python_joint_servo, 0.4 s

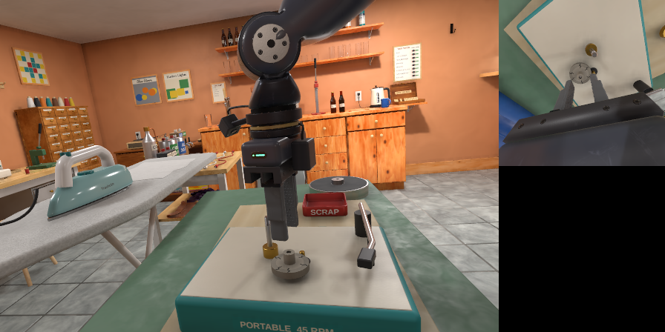R joints -33 51 71 0 59 -150, 508 288 143, 0 -1 -100, 6 -100 1, 34. Torso joints 538. Base. Camera 350 627 303, 50 -84 -20, -86 -49 -12
arm.servo_j([-0.571, 0.882, 1.239, -0.005, 1.025, -2.624])
arm.gripper.move(0.034)
torso.move(0.538)
base.move(0.000, 0.000, 0.000)

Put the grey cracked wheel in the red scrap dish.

arm.servo_j([-0.577, 0.946, 1.255, 0.001, 0.939, -2.629])
